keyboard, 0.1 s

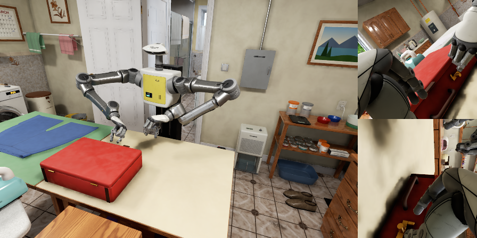R -363 589 988, -24 65 -72, 95 -1 -32, 15, tips 15 28 134, 17 72 135, 7 47 81, -11 44 71. L -161 525 978, -43 86 -28, 73 51 46, 51, tips 9 6 133, 25 -61 135, 7 -61 136, -11 -43 71. Base. Camera 1497, 2 40 92, 100 -4 0

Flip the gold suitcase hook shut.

R> d1 f1 s1 x1
